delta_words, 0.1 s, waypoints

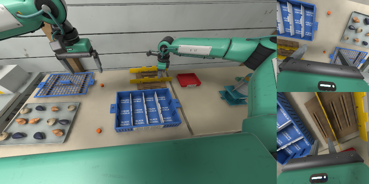R 147 443 496, 0 100 0, 20 0 98, 31. L -225 257 318, 0 100 0, -100 0 -9, 110. Base. Camera 572, 0 79 61, 100 0 0

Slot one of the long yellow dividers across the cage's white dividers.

R right 2 down 19 away 49 ccw 17 L left 1 near 1 B500500500
